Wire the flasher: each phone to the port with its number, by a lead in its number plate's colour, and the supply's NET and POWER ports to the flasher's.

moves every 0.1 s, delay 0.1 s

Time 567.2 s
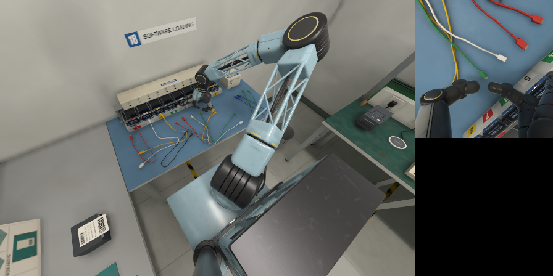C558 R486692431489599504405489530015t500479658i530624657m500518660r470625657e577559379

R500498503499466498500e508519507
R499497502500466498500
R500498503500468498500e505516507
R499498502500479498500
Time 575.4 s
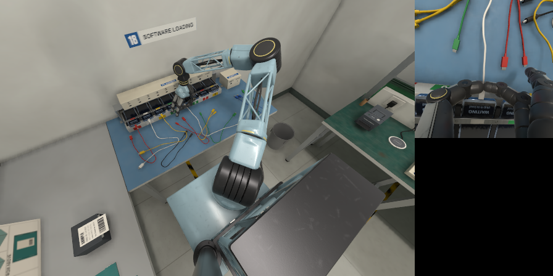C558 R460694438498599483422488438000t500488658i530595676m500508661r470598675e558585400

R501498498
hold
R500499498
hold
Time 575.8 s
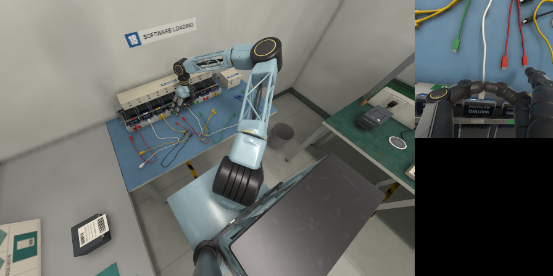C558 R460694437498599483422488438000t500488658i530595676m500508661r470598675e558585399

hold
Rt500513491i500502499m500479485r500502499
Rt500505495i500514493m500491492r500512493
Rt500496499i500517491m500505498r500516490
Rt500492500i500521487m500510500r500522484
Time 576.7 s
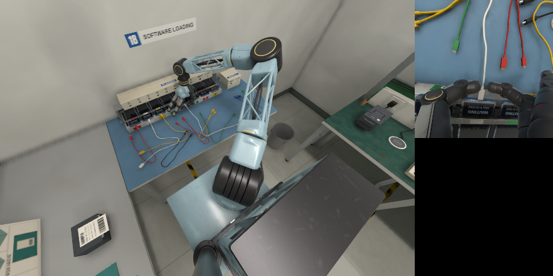C558 R460694437498599483422488438014t500481658i530621660m500517660r470623658e558584399

hold
Ri500501499
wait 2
R502489498
R507478495500502500500
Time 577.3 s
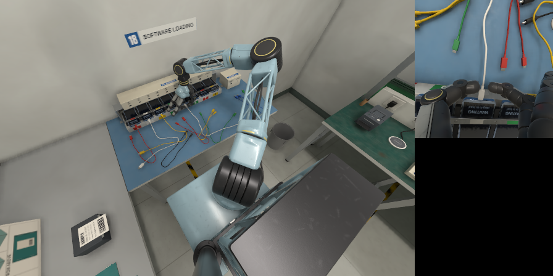C558 R460693437498599483423488438015t500480658i530623658m500518660r470624657e558584399

R522478490501509500500e524481484
R536488487501518500500i500502498e537480477
R542496489502526501500e540479474
R538499491502530501500e534477473
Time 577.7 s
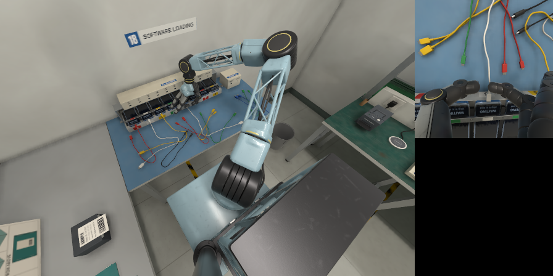C558 R470686433495599486413489452015t500480658i530623658m500518660r470624657e567577393

R534501495502532500500e527478475
R533502499502532500500e521478476
R531501503503531500500e516478478
R530500504503531499500e511477479
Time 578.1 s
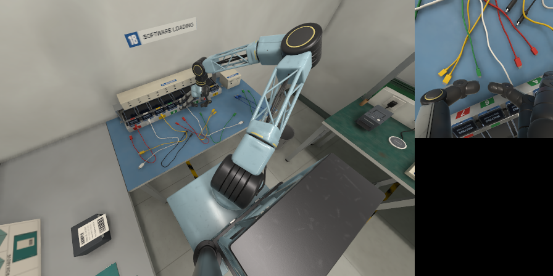C558 R485687432490599493401490496015t500480658i530623659m500518660r470624657e579567382

R531501505502531499500e506477481
R531503505502531499500e503477482
R534505503502531498500e501478482
R535507501502530498500e500480484
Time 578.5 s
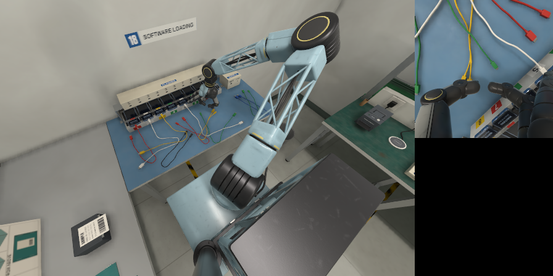C558 R498688434490600501409491540015t500480658i530623659m500518660r470624657e582558374

R533507500502525498500e500483486
R528507500501519498500e501488490
R516505500501510499500
R506501500
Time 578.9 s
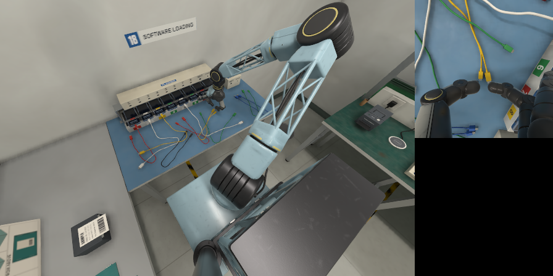C558 R511691434494600506427492568015t500480658i530623659m500518660r470624657e582551369

hold
hold
R495509496
R491518493
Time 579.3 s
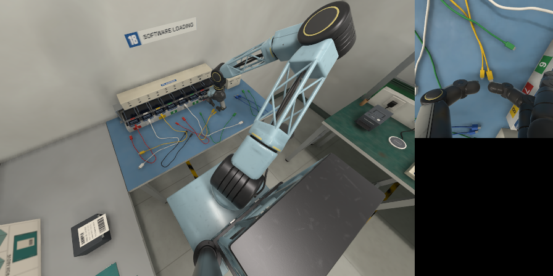C558 R511691434494600506428491569015t500480658i530623659m500518660r470624657e582550368

R490523492499501500500
R493521494e493510512
R496518496e496510510
R497516498e497508509
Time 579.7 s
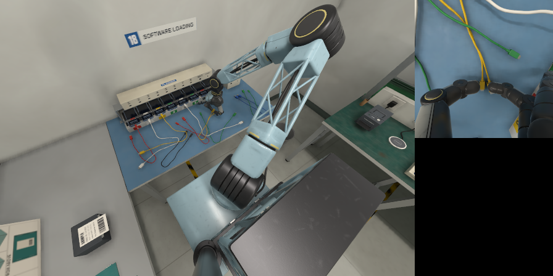C558 R507700431494600505428492569015t500480658i530623659m500518660r470624657e579553373

R499513499e497506507
R500510499e498505505
R500505500e500503502
Re500501501
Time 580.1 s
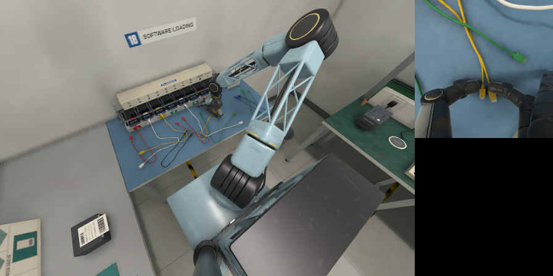C558 R507705431494600505428492569015t500480658i530623659m500518659r470624657e578556376

hold
Rt500503500i500502498m500498501
Rt500505500m500496501
hold
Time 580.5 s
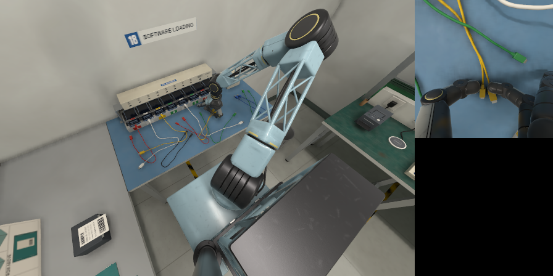C558 R507705431494600506428492569012t500481658i530622659m500517659r470624657e578556376

Rt500504500m500496501
Rt500504500m500496500
Rt500504500m500495500
Rt500504500m500495500
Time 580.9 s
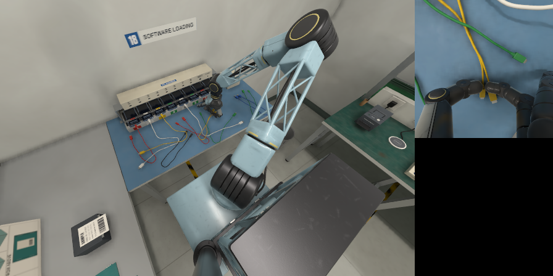C558 R507705431494600506428492569002t500486658i530622660m500512660r470624657e578556376

Rt500504500m500496501
Rt500502498i500502498m500497498r500499501
R500501500t500508494i500499501m500487492r500496503
Rt500514491i500496504m500479486r500494505
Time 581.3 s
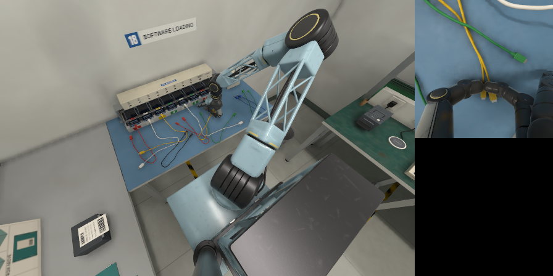C558 R507705431494600506428492569000t500488659i530621660m500510660r470624657e578556376

Rt500515490i500492506m500477485r500492506
R500499500i500491507r500492506
R500498500i500492506m500480487r500492506
R500492500i500492505r500492505
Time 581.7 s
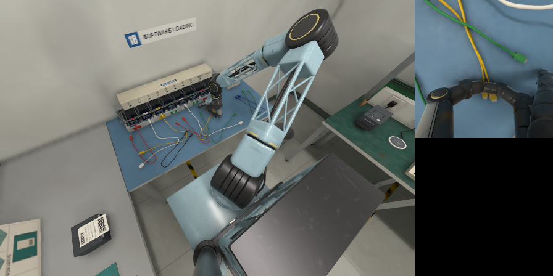C558 R507705431494600506428492569000t500489657i530614666m500506658r470615664e578556376

R500483500i500495503r500492505
R500477500i500496503r500492505e503488488
R499475500i500494503r500494504e503488488
R500481499i500495503r500494504e503491490
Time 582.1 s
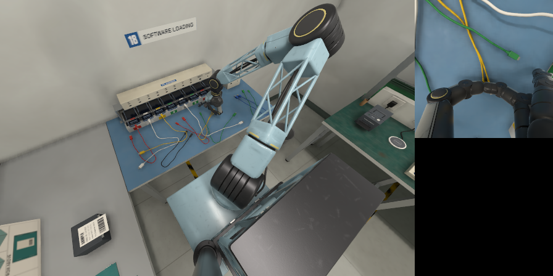C558 R507698431494600506428492569000t500490657i530608670m500506658r470606670e579553373

R500490500t500512492i500499501m500483489r500492504e501496495
Rt500508495i500501499m500489493r500491504e501501500
Rt500503497i500501499m500494497r500491504
Rt500499499i500499500m500501500r500491504
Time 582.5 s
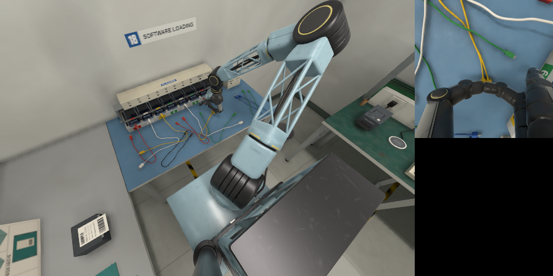C558 R507694431494600506428492569000t500489657i530599676m500507658r470597674e579550370

R501498502502495501500t500498499i500503498m500502500r500497501
R503495507505486505500t500494500i500516490m500507501r500512494
R505493510506480508500t500490500i500523486m500512502r500529484e536516487
R506493510506478510500t500490501i500529479m500512502r500524486e544526486
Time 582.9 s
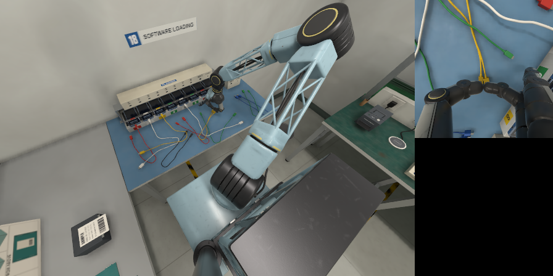C558 R508693433489599509420486559002t500485657i530599676m500511659r470599674e583551369

R504495509505483508500r500516489e536524488
Rt500497500i500513489m500503500r500510492
R500499501501498501500
Ri500503497
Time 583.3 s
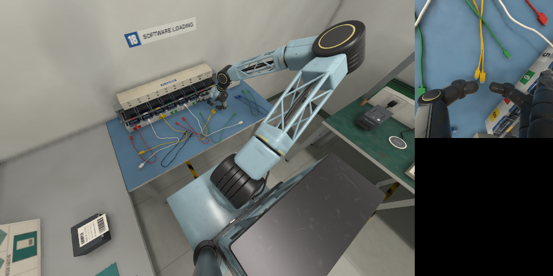C558 R509691436479597511412476542020t500477658i530620662m500521660r470623659e596559364

Rt500501500i500503497m500499500
R499505497499501500500
R496514492499502500500i500506494
R494520489500502501500m500499500
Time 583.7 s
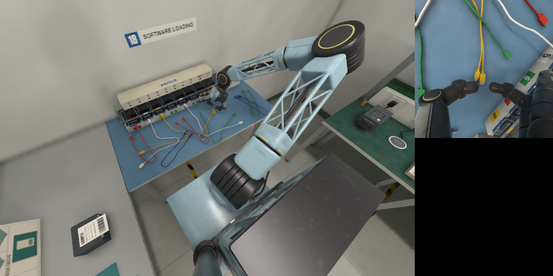C558 R509692435479597510412476542019t500478657i530618663m500520660r470625657e596559364

R494522489500502500500
R496520492500502500500e495505509
R498517496
R500514497
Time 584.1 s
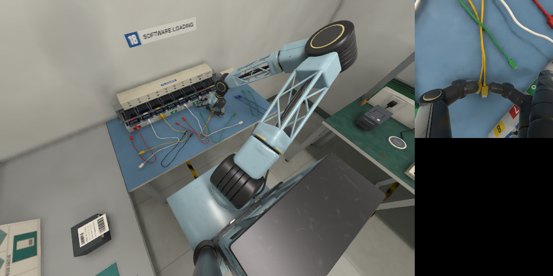C558 R507701431479597511414476545018t500478657i530619662m500519660r470625657e593561368

R500511499
R500508500
R500504500
Rt500500501
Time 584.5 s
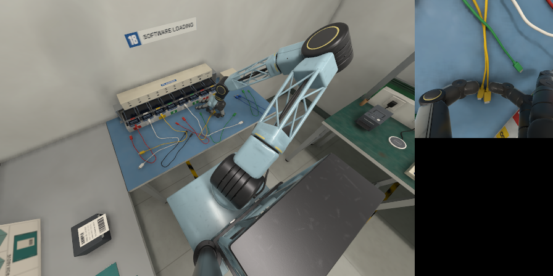C558 R506705431479597511414476545017t500479657i530619662m500519660r470625657e592562370

Rt500502501m500497500
Rt500504501m500495500
Rt500504501m500495500
Rt500504501m500495500
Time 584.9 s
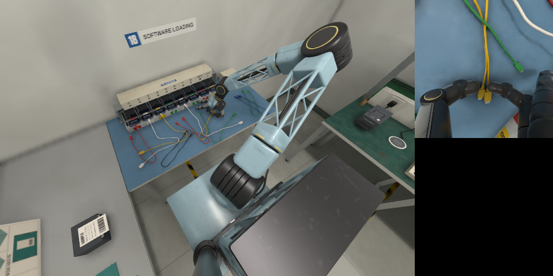C558 R507705431480597511414477545012t500481657i530619662m500516660r470625657e591562370

Rt500504500m500495500
Rt500504500m500495500
R499502500t500504500m500495500
Rt500504500m500495500
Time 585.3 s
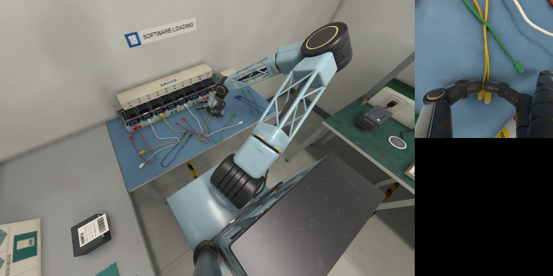C558 R507705431479597511414477545003t500484658i530619662m500510660r470625657e591562370

Rt500504500m500497500
Rt500504500
Rt500502498i500505495m500495497r500499500
Rt500507495i500502498m500486491r500496503
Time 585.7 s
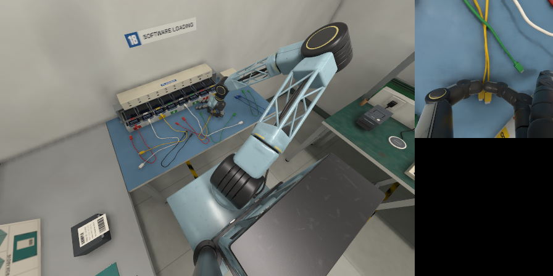C558 R507705431479597511414477545000t500487658i530619662m500508661r470624657e592562370

Rt500512492i500498501m500479485r500493506
Rt500513491i500495504m500477484r500493506
R499500500t500514491i500495504r500494504
R499498500i500497502r500495504
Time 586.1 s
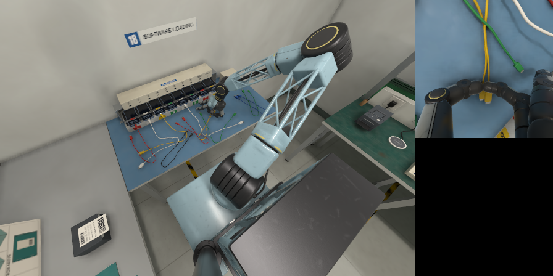C558 R507705431479597511414476545000t500486658i530612667m500508660r470615666e592562370

R499492500i500497502r500496503
R500483500m500477483r500493504
R500477500i500497502r500496502e505491489
R500475500
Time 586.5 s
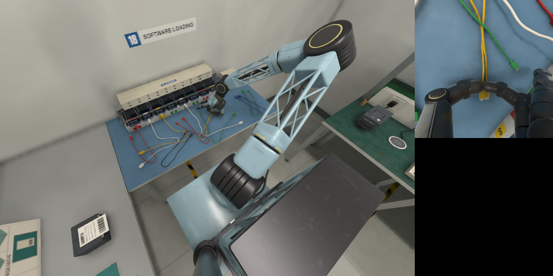C558 R506700431479597511414476545000t500486658i530609670m500508661r470607671e592560369

R500481500r500495502
Rt500513492i500498501m500480486r500493504
Rr500493504
Ri500498501r500493503
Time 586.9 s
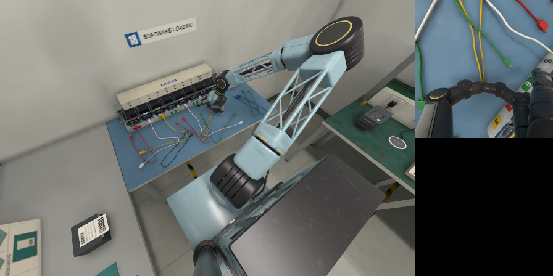C558 R506694431479597511414476545000t500488657i530606671m500505658r470601673e593557365

Ri500497501r500496502
R500497504499496498500t500511493i500499500m500483488r500501499
R500495512497490494500t500503497i500509494m500495495r500514493
R499493517496485491500t500494500i500516489m500509500r500524485
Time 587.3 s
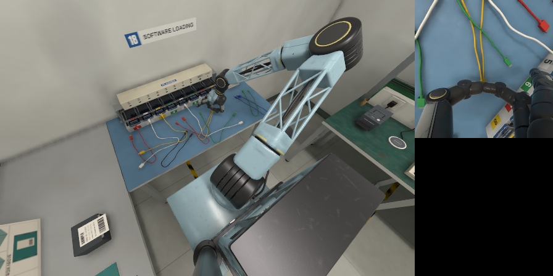C558 R507694432480598509412478541000t500488657i530604672m500505658r470598675e593558365

R498492519496484489500t500490501i500519486m500515501r500522485
R499494514497487491500m500514502r500515488e484506517
R499497507m500509502e492504509
R500499502500498498500i500503497m500503501e497501503
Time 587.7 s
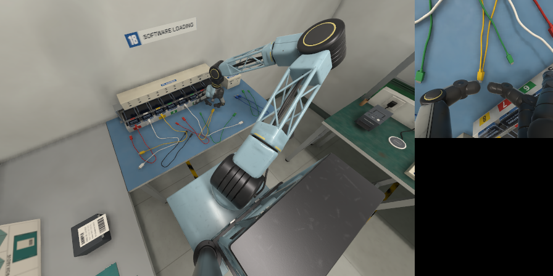C558 R507691438491600501403491524015t500480657i530623659m500518659r470622659e588561372

hold
Rr500501499
R501505497t500501500m500499500
R500512491500499500500
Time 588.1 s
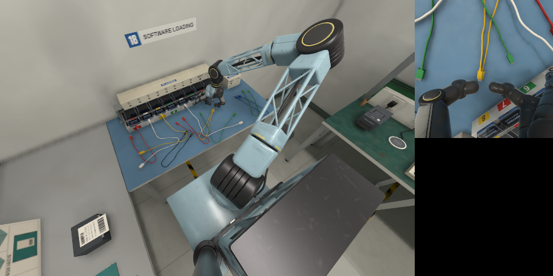C558 R506691438492600502403492523019t500478657i530624657m500520660r470624657e587561373

R499517488
R499518489500499500500
R500517492500499500500
R500515496e500509505
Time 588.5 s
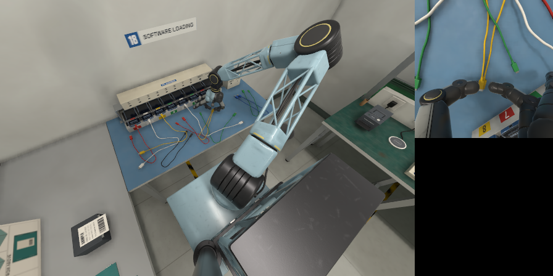C558 R506698434492600502403492521017t500479657i530625657m500519660r470625657e587562374

R499513498e501509505
R499511499e500507505
R500507500e499504503
hold
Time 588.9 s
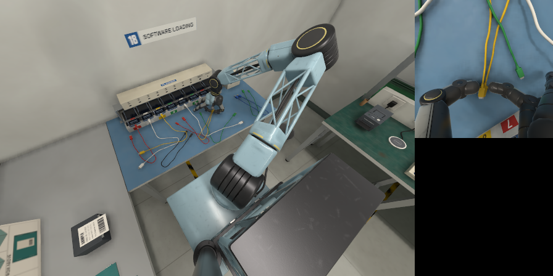C558 R506703433492600501403492521017t500479657i530625657m500519660r470625657e587565376

hold
Rt500501500m500498500
Rt500504500m500495500
hold
Rt500504500m500495500
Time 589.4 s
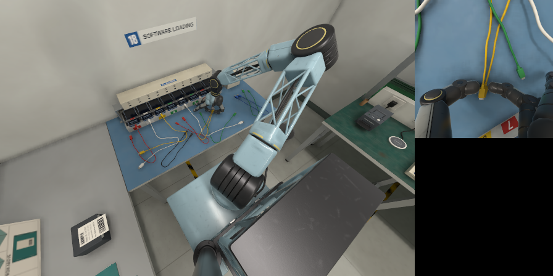C558 R506703434492600502403492521014t500480657i530625657m500517660r470625657e587566376

Rt500503500m500495500
Rt500503500m500495500
Rt500503500m500495500
Rt500504500m500495500
